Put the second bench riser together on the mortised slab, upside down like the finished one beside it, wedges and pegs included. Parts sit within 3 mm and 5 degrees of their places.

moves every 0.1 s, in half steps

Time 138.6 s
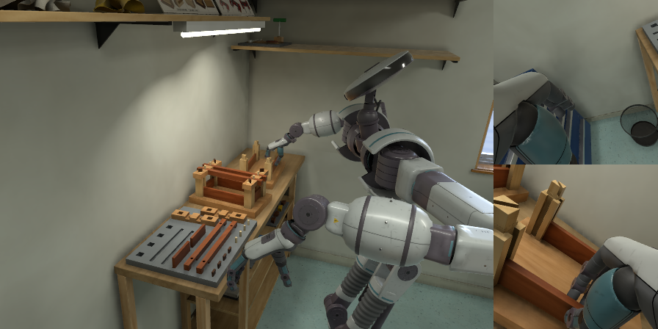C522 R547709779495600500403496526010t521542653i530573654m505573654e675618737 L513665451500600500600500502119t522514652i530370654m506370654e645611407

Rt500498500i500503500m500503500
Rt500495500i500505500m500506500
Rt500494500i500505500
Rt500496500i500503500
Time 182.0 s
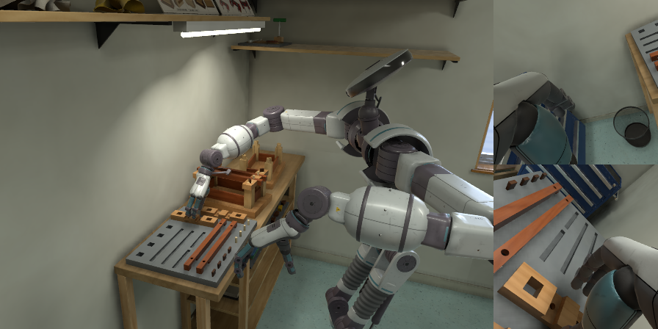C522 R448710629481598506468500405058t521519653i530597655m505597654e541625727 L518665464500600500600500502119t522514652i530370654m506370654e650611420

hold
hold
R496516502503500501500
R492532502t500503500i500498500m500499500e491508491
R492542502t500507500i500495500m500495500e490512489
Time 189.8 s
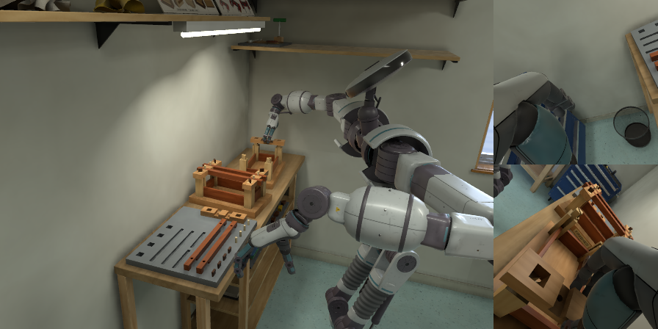C522 R541684819478597505472499404043t521527653i530589654m506590654e628613763 L518665464500600500600500502119t522514652i530370654m506370654e650611420

R501530502
R501522502t501514497i500491498m500495499
R500508500t500505500i500497500m500498500
R500500500t500499500i500501500m500501500
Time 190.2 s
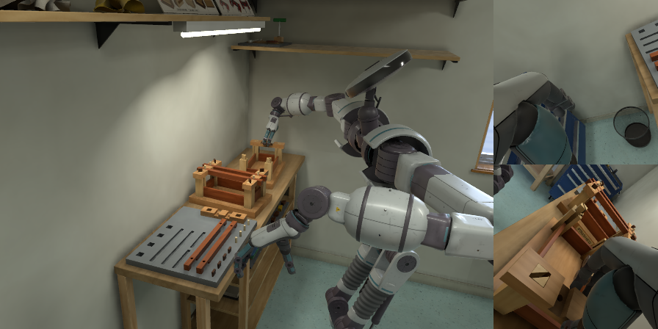C522 R541688819477597506472499404044t521526653i530590654m506590654e628613763 L518665464500600500600500502119t522514652i530370654m506370654e650611420

hold
Ri500501500m500501500
R500500500t500499500i500501500m500501500
Rt500497500i500503500m500503500
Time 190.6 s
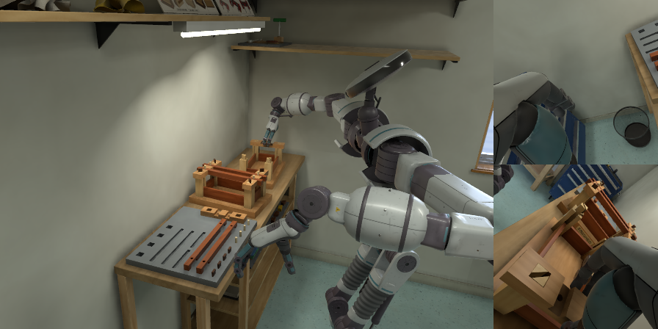C522 R541688819477597506472499404047t521524653i530592655m506592654e628613763 L517665464500600500600500502119t522514652i530370654m506370654e650611420

Rt500494500i500506500m500506500
Ri500505500m500505500
Rt500497500i500502500m500502500
hold
hold
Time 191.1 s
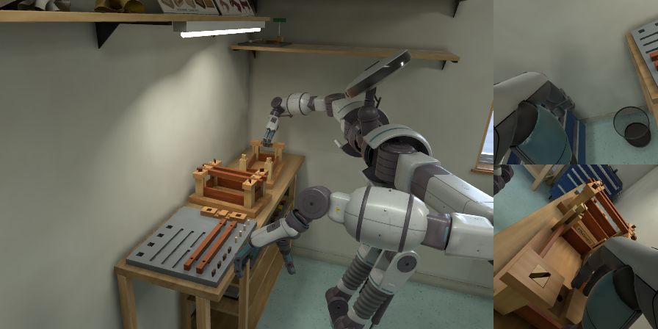C522 R541688819477597506472499404057t521519653i530597655m505597654e628613763 L518665464500600500600500502119t522514652i530370654m506370654e650611420

R502492499
R505466493
R507442479
R494436450499500498500e547500497
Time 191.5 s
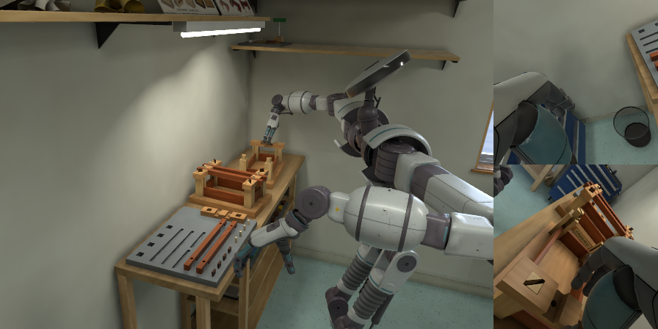C522 R541682817477597506472499404057t521519653i530596655m506597654e632612763 L517665464500600500600500502119t522514652i530370654m506370654e649611420

R477446420498502496500
R464454402497500495500
R462460398497500495500
R460460399497500495500
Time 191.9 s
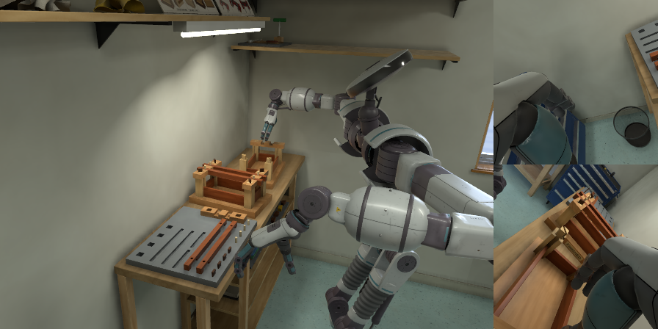C522 R536672799480598506471500404057t521519653i530596655m506597654e641612762 L518665464500600500600500502119t522514652i530370654m506370654e650611420

R460462399496502495500
R462464398496500495500
R461468397496500495500e502504499
R460476395496500495500
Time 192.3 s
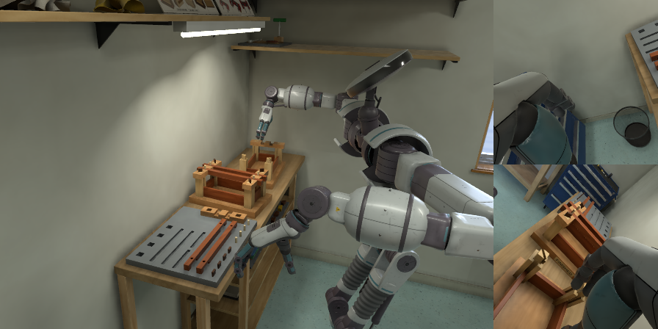C522 R528664778484599505471500404057t521519653i530596655m506597654e643612762 L518665464500600500600500502119t522514652i530370654m506370654e649611420

R460484393496500495500
R459490391497500495500
R459494391497502495500
R459498391497502495500
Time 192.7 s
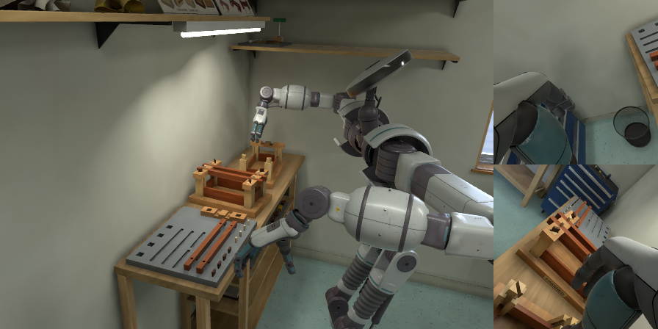C522 R520662756488599505470501405057t521519653i530596655m506597654e639611762 L518665464500600500600500502119t522514652i530370654m506370654e649611420

R458500394496500495500
R457500392496500495500
R459502391497500495500
R459500391497500495500
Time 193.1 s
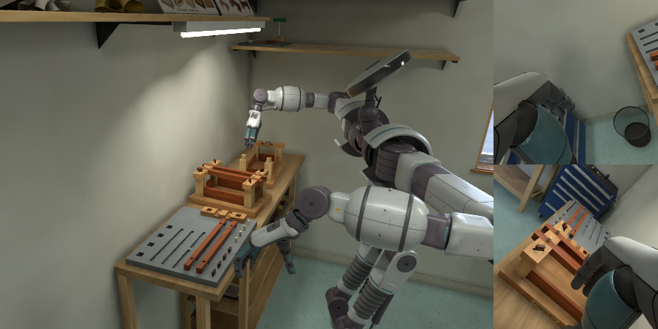C522 R512661733492600504469501405057t521519653i530596655m506597654e631610763 L518665464500600500600500502119t522514652i530370654m506370654e649611420

R460500393
R460500393496500495500
R461500392496502495500
R460500393497502495500
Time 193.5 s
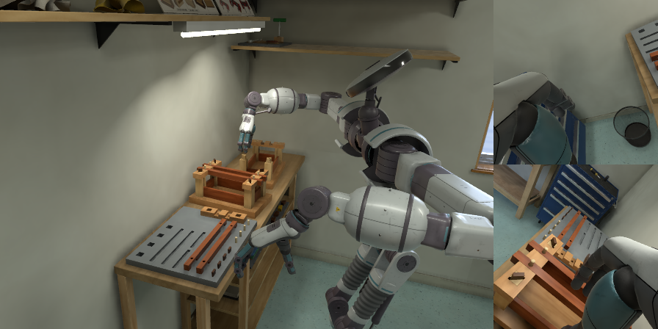C522 R505661714496600502469501405057t521519653i530596655m506597654e618611763 L518665464500600500600500502119t522514652i530370654m506370654e649611420

R460504393497500495500
R460510395
R462518398496502497500e428502488
R467532407496502497500e431498486
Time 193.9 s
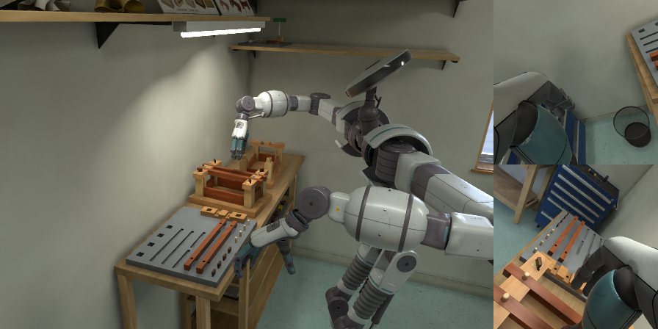C522 R496664689500600501468501405057t521519653i530596655m506597654e602612761 L517665464500600500600500502119t522514652i530370654m506370654e649611420

R470542415496500497500
R473556426498500496500
R474562433
R477568438498502496500
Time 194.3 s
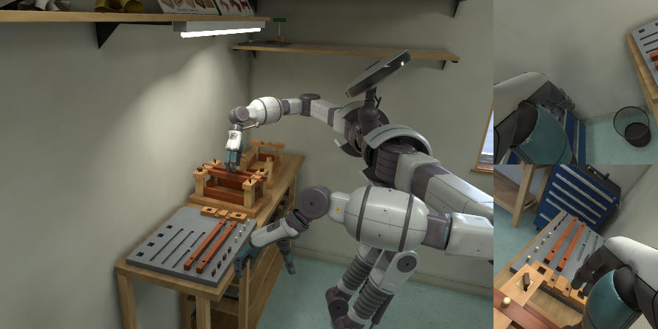C522 R491674673503600500468501405057t521519653i530596655m506597654e589613758 L518665464500600500600500502119t522514652i530370654m506370654e649611420

R478568440
R478568440497500499500
R479568439497500499500e444514476
R478566440499500498500e443516474
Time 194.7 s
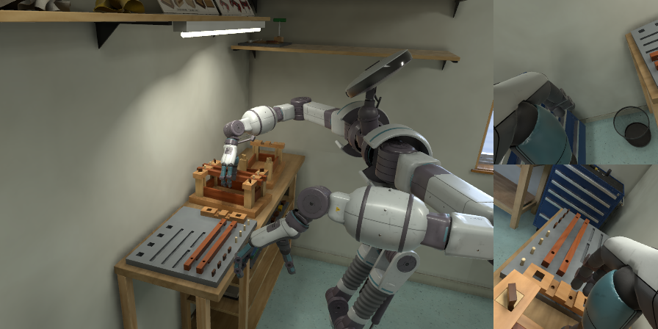C522 R486688660505600499467501406057t521519653i530596655m506597654e577617753 L518665464500600500600500502119t522514652i530370654m506370654e649611420

R477566438499500498500e441522470
R479568437498500496500e443528470
R477568438e444526467
R478566440499502498500
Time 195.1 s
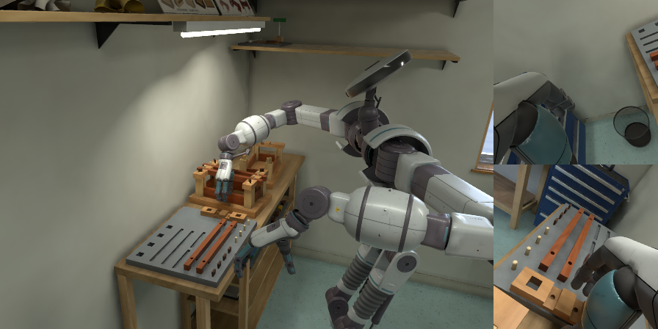C522 R482702648508600499467501406057t521519653i530596655m506597654e565622746 L518665464500600500600500502119t522514652i530370654m506370654e649611420

R480560445497502499500
R490538465
R497512488
hold
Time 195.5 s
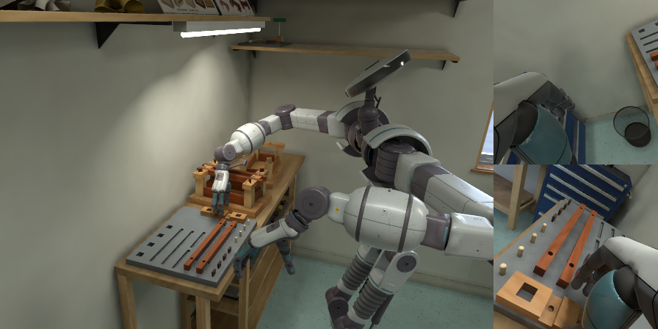C522 R479710640509600498466501406057t521519653i530596655m506597654e558626742 L517665464500600500600500502119t522514652i530370654m506370654e649611420

hold
hold
R499504498
R499516498
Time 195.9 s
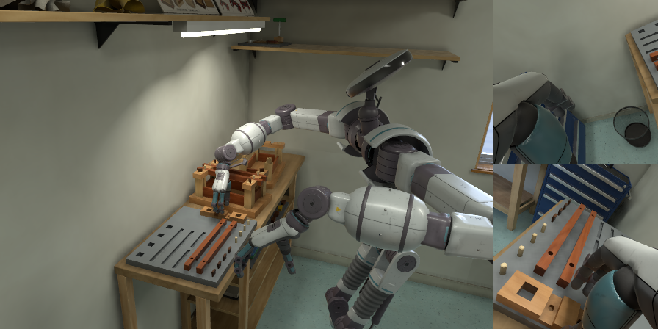C522 R479710640508600497466500406057t521519653i530596655m506597654e558626742 L518665464500600500600500502119t522514652i530370654m506370654e650611420

R502530499t500503500i500498500m500499500
R504538500t500506500i500495500m500495500
R504538500
R503526501t500504500i500495500m500495500e494504496
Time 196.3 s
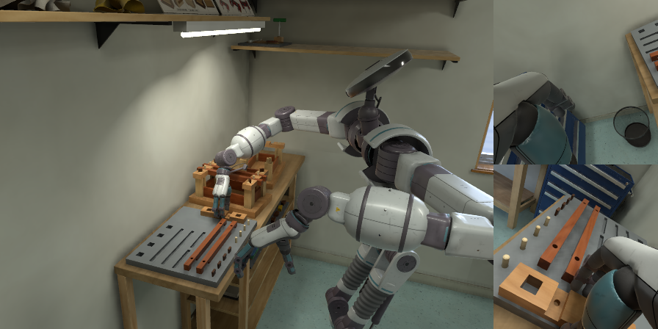C522 R480717640509600497466500406049t521524653i530592655m506593654e558629741 L518665464500600500600500502119t522514652i530370654m506370654e649611420

R500512500t500504500i500495500m500495500
Ri499500500
Rt501510498i500494499m500498499
Rt502523495i500487497m500495498
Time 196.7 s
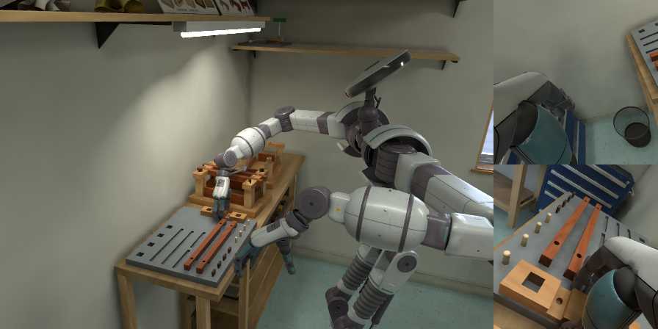C522 R480718640509600497466500406045t521524653i530591655m505590655e558629741 L518665464500600500600500502119t522514652i530370654m506370654e650611420

Rt502530492i500481495m501492497
Rt502527493
Rt502527493m500490497
Rt502526494i499482496m500490498
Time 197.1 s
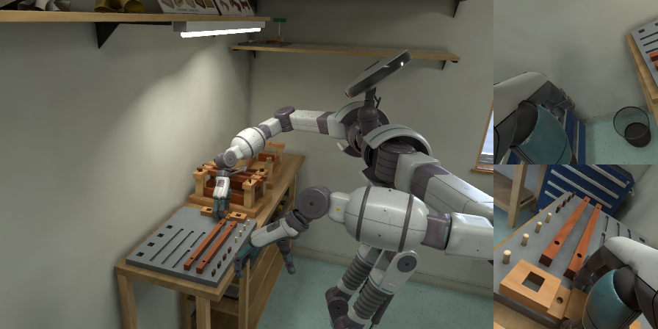C522 R480718640509600497466500406042t521527653i530589654m506590654e558629741 L517665464500600500600500502119t522514652i530370654m506370654e650611420

R500498500t502525494i499483496m500491498
R500486500t502524494
R500472500t502522495i500485497m500492498
R500462500t502520495i500486497m500493498
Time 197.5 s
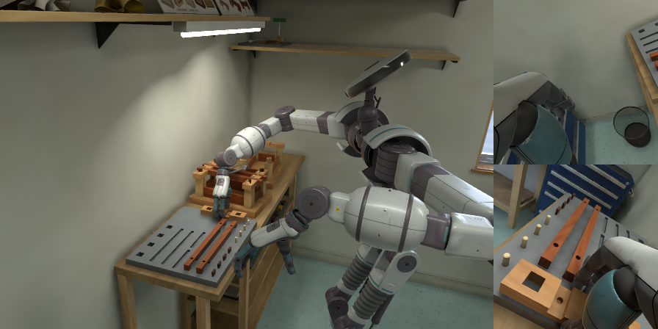C522 R480716640508600497466500406042t521527653i530589654m505590654e558628741 L517665464500600500600500502119t522514652i530370654m506370654e650611420

R500464500t502519496i500487497
R500476500t502518497i500488498
R500490500m501494499
hold
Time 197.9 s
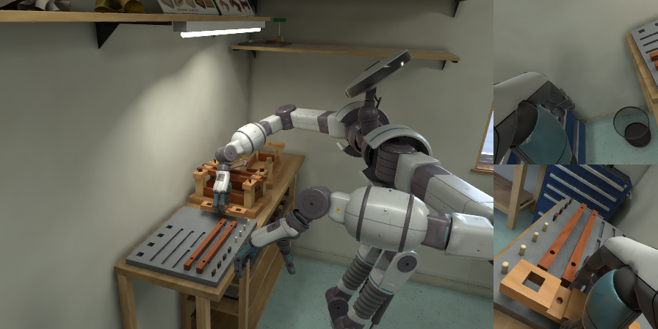C522 R480711640508600497466500406043t522526653i530589654m506590654e559627742 L518665464500600500600500502119t522514652i530370654m506370654e650611420

hold
R500452500t501515497i499489498
R500404500t501514497i499490498m500495498e506462508
R499374498t501513497i500491498e509450509
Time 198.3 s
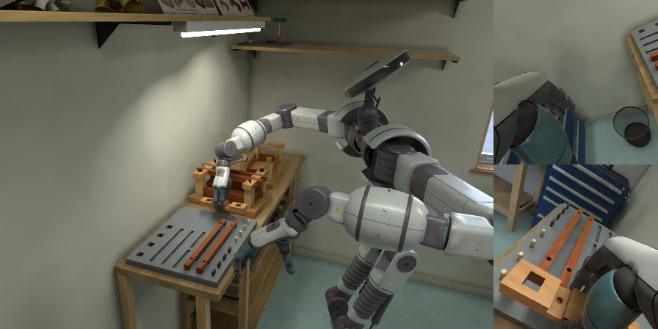C522 R480702640508600497466500406043t522526653i530589655m506590655e560623743 L517665464500600500600500502119t522514652i530370654m506370654e650611420

R503382501e508456507
R507388514t501514497m500495499e518462514
R511400537500498500500t501518497i499489498m500494499e533466522
R523426567t501520496i499487498e552476530
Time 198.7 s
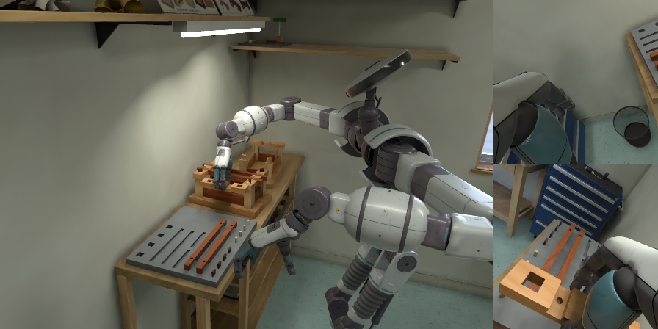C522 R481679643508600498467500406043t521526653i530589654m506590654e564615746 L517665464500600500600500502119t522514652i530370654m506370654e649611420

R533452593m500493498e575486540
R541482609501498497500i500487497e582496541
R540492612t502517496i500488497m500494498e582498536
R538498611t501515497i500490497e585498534
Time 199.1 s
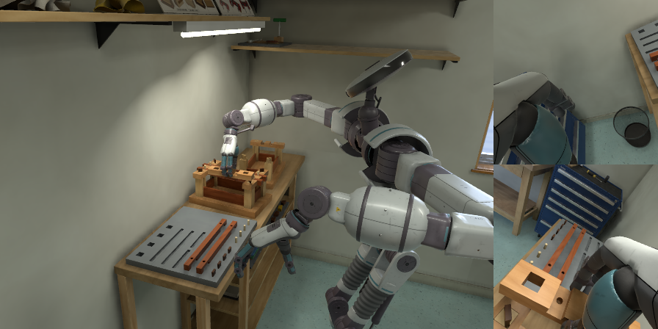C522 R489673664508600498468501405043t521526653i530589655m506590654e580613754 L518665464500600500600500502119t522514652i530370654m506370654e650611420

R538498611i500490498e585498530
R539500610502498499500t501516497e581498525
R539498610t502518496i500489498
R542502611t502519496
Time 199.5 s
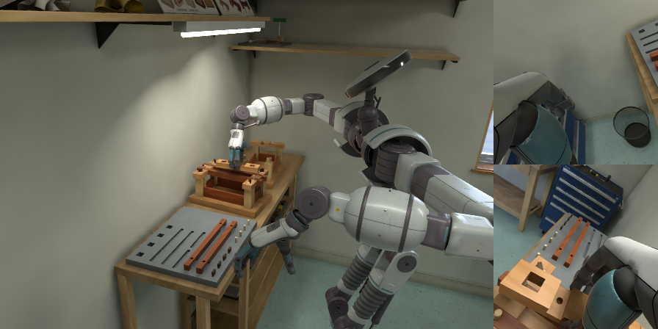C522 R497673686508600498469500405043t521526653i530589654m505590654e597613760 L518665464500600500600500502119t522514652i530370654m506370654e650611420

R542500611500498500500
R541500609t501518497
R539502610501498497500
R539502610
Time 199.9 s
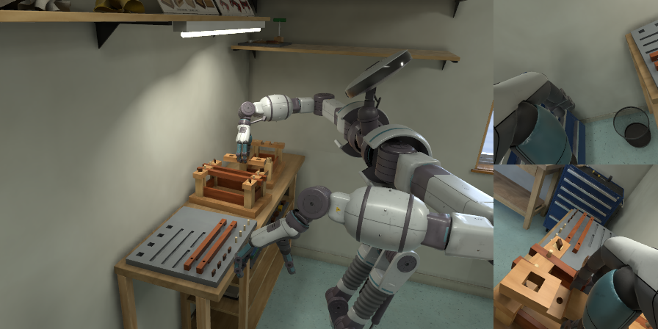C522 R505673709508600497470500405043t521526653i530589654m505590654e612612762 L518665464500600500600500502119t522514652i530370654m506370654e650611420

R539504610502498499500
R539506610t501516497
R539510610502498499500
R539510610t501515497i500490498m500495499
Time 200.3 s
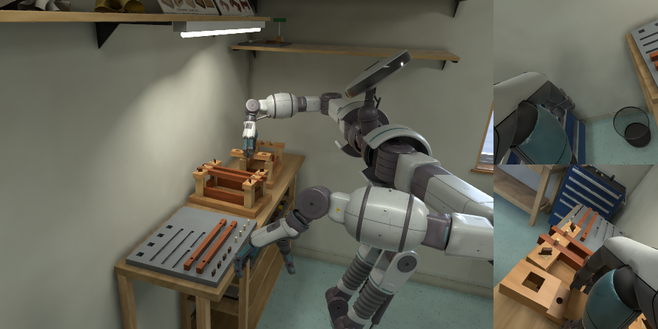C522 R513674731508600497471500404043t521526653i530589654m505590654e622612763 L518665464500600500600500502119t522514652i530370654m506370654e650611420

R538514606
R533522591
R524528568502498499500t501514497i499491498
R514524538
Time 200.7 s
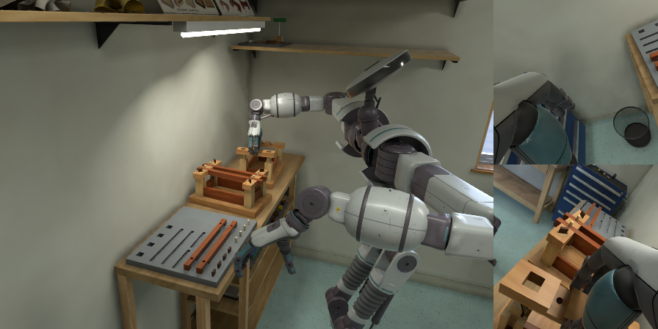C522 R520679750508600497472500404043t521526653i530589654m505590655e627611763 L518665464500600500600500502119t522514652i530370654m506370654e650611420

R504512513
R500504500t501516497i500490498
Rt501517497i500489498m501494498
hold
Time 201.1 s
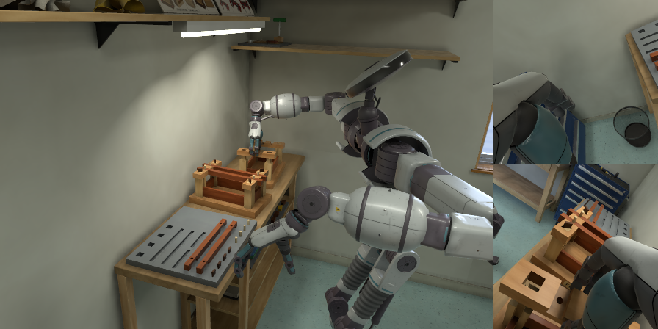C522 R521680752509600498472500404043t521526653i530589654m505590654e627611763 L517665464500600500600500502119t522514652i530370654m506370654e650611420

hold
R500506500501500502500
R500512500501502502500
R500514500501502502500
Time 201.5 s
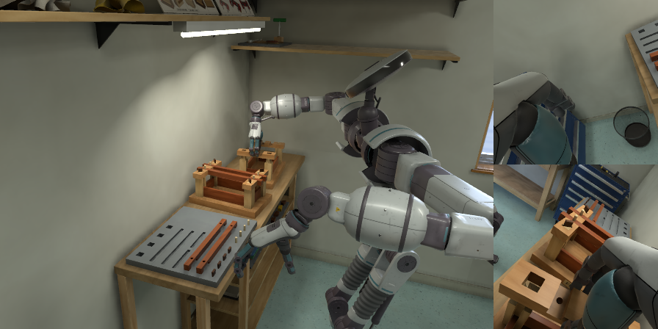C522 R521682752508600498472501404043t521526653i530589654m506590654e627611763 L517665464500600500600500502119t522514652i530370654m506370654e650611420

R500512500
hold
hold
hold
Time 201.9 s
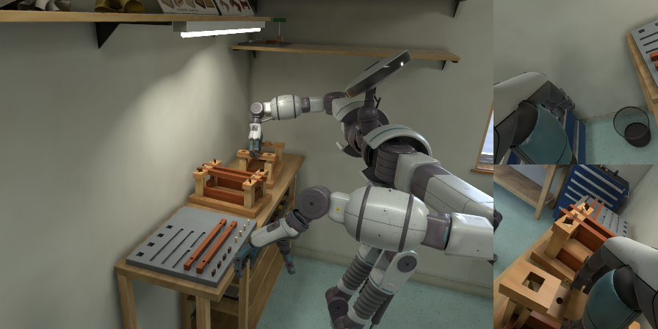C522 R521683752507600498471501404043t521526653i530589654m506590654e627611763 L517665464500600500600500502119t522514652i530370654m506370654e650611420

R500514500
R498528501499500498500
R498530501
R498522501t501512498i500492499m500496499
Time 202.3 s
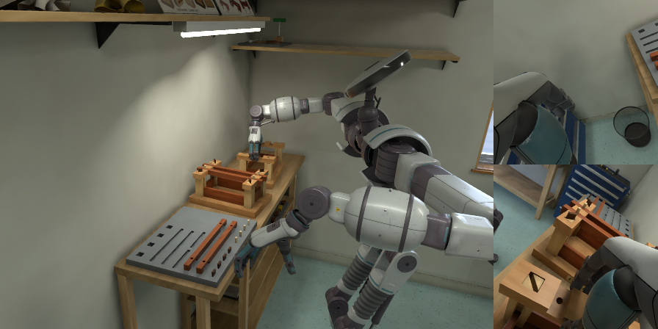C522 R520688752508600498471500404043t521526653i530589654m506590654e626611763 L517665464500600500600500502119t522514652i530370654m506370654e650611420

R500508500t500504500i500497500m500499500
R502500499t500499500i500501500m500501500
R500500500
Ri500501500m500501500
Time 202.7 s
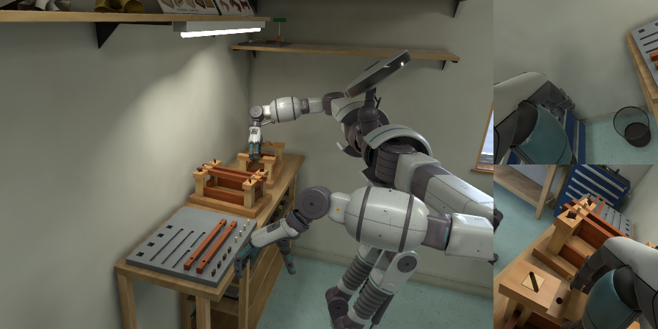C522 R521688752508600498471500404046t521524653i530591655m506591654e626611763 L518665464500600500600500502119t522514652i530370654m506370654e650611420

Rt500499500i500501500m500501500
Rt500497500i500503500m500503500
Rt500494500i500506500m500506500
Rt500495500m500505500
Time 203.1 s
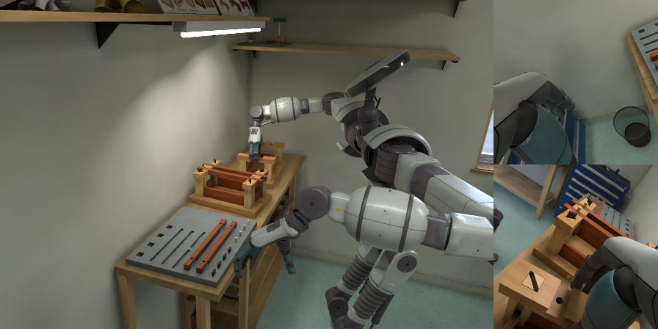C522 R521688752508600498471500404055t521520653i530595655m506596654e626611763 L518665464500600500600500502119t522514652i530370654m506370654e650611420

Rt500497500i500503500
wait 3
R500498500
R499494498t500503500i500498500m500498500
R497468493500502500500t500507500i500495500m500495500
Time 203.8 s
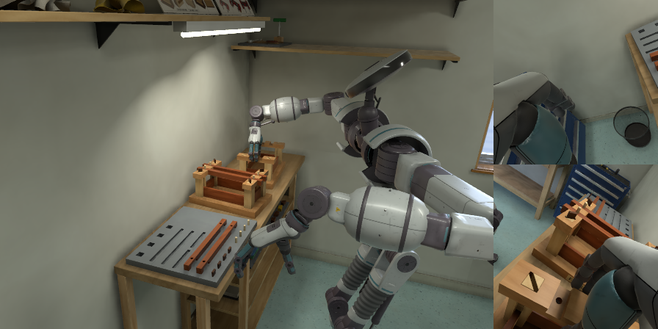C522 R521688752508600498471500404057t521519653i530596655m506597655e626611763 L518665464500600500600500502119t522514652i530370654m506370654e650611420

R491444482500506500500t500510500i500491500m500491500e510502502
R483446451501514502500t500506500i500490500m500490500e514504502
R477470416501522502500t500497500i500495500m500495500
R475484392500528500500i500495500m500495500
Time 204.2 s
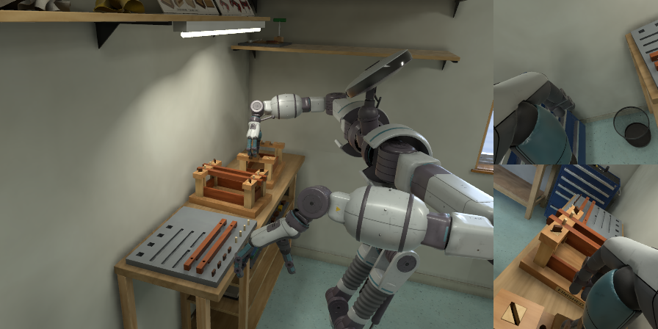C522 R517679742507600498463501407040t521526653i530586655m506587655e628611763 L518665464500600500600500502119t522514652i530370654m506370654e650611420

R475492388500530500500t500508499i500496499m500498499
R472492387499530503500t500502500i500498500m500499500
R473492389499528503500t500505500m500499500
R473492389499528503500t500503500
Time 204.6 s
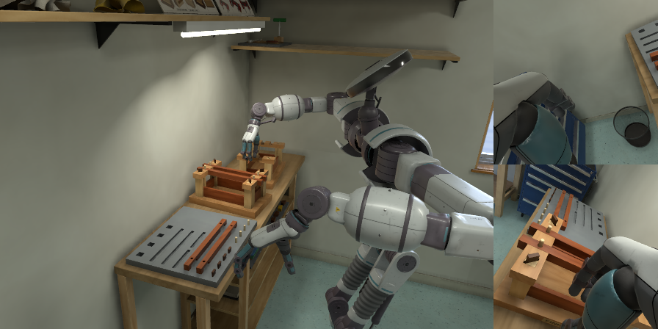C522 R512677719507600498444502417036t521528653i530584655m506585654e629611763 L518665464500600500600500502119t522514652i530370654m506370654e649611420

R472494387499530503500t501512498i500493498m500497499
R472496387500530504500t500501500i499500500m500499500
R472496387500530504500t500501500i500499500
R472498387500530504500t499497501i500504501m500501501
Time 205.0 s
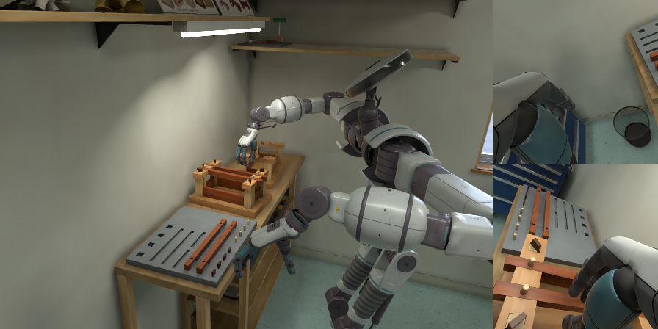C522 R506676697505600497428502431029t522533653i530582654m506583654e623611763 L518665464500600500600500502119t522514652i530370654m506370654e649611420

R472500387499530503500
R471500385499530503500
R471500385499530503500
R471500385502530504500e402506485
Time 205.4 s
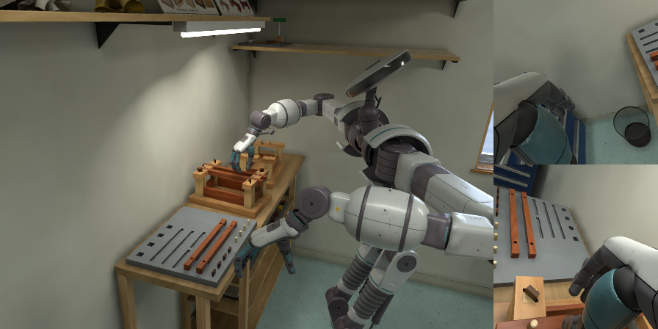C522 R501676673503600497415501448031t521532653i530584655m506584655e608613762 L518665464500600500600500502119t522514652i530370654m506370654e649611420

R471500385502530504500e393504480
R471498383501530502500
R471502381501530502500
R472504387501530502500
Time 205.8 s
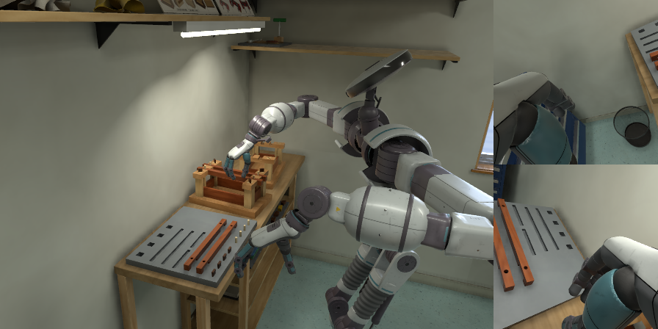C522 R495675653501600497406500465031t521532653i530584655m506584655e584615756 L518665464500600500600500502119t522514652i530370654m506370654e649611420

R472504387501530502500
R473506389500528500500e362514424
R476512390502528499500e364514416
R477524396503526501500e377520410
